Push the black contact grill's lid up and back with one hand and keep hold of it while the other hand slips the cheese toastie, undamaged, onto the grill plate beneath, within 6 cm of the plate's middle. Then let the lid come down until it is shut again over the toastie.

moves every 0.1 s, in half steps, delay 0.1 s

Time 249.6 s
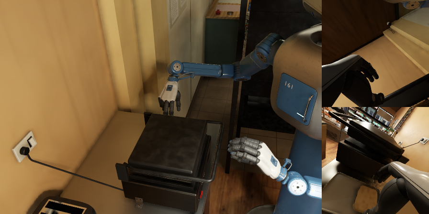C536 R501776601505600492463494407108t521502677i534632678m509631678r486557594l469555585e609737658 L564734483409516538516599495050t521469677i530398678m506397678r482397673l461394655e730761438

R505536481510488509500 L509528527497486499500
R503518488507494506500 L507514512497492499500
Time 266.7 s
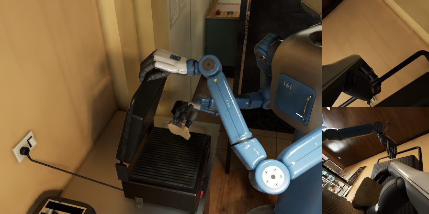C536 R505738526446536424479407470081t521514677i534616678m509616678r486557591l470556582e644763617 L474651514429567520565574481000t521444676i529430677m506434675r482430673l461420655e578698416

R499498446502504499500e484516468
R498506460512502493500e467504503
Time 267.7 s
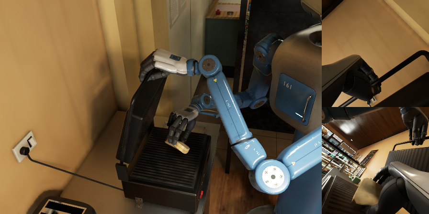C536 R502746511459572444458430442081t521514677i534616678m509616678r486557591l470556582e622764621 L474651514429567521565574481000t521444676i529430677m506434675r482430673l461420655e578698416

R487516480547502467500e350492495
R485516480547502467500e336480494
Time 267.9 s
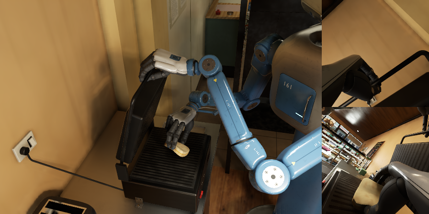C536 R500749510469585457450447432081t521514677i534615678m509616678r486557591l470556582e607763621 L474651514429567520565574481000t521444676i529430677m506434675r482430673l461420655e578698416

R491512484542500471500t500499500i500503500m500503500l501500500e351476487
R495508489534500479500t500492500i500510500m500510500r500500502l501500502e377474481
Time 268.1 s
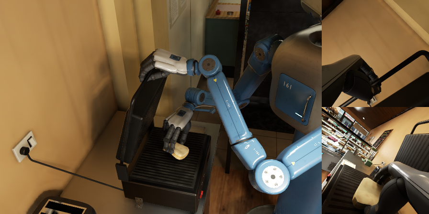C536 R499751509479593471445464425081t521514677i534616678m509616678r486557591l470556582e592761620 L474651514429567520565574481000t521444676i529430677m506434675r482430673l461420655e578698416

R501506491525500483500t500487500i500516500m500516500r500500503l500500502e414484478
R501504493517500488500t500487500i500513500m500513500l500500502
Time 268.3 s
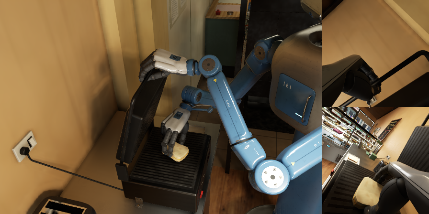C536 R499753509485597480442475422096t521509677i534626678m509626678r486557592l470556583e583759618 L474651514429567520565574481000t521444676i529430677m506434675r482430673l461420655e578698416

R503502497512498493500t500488500l500499501
R504500498508498494500t500492499
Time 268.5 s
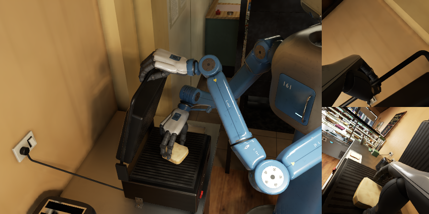C536 R498753509488598485442481421110t521501677i534632678m509632678r486557593l470556584e578758617 L474651514429567520565574481000t521444676i529430677m506434675r482430673l461420655e578698416

Rt500494499
Rt500500499
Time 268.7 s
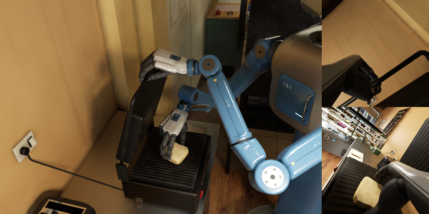C536 R498753509490599486442483420115t521496676i534633678m509633678r486557594l470555584e576757616 L474651514429567520565574481000t521444676i529430677m506434675r482430673l461420655e578698416

R506496498t500503500
R506496498
hold
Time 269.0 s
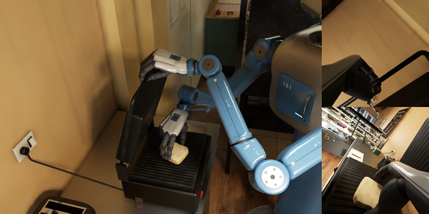C536 R498753509490598486442483420113t521499676i534633678m509633678r486557594l470555584e576757616 L474651514429567520565574481000t521444676i529430677m506434675r482430673l461420655e578698416

hold
R507486501
R509472507499500503500
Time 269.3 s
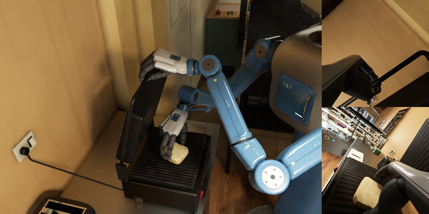C536 R499753509490598486442483420113t521499676i534633678m509633678r486557594l470555584e576757616 L474651514429567520565574481000t521444676i529430677m506434675r482430673l461420655e578698416

R515454520497498503500
R520446537495496504500
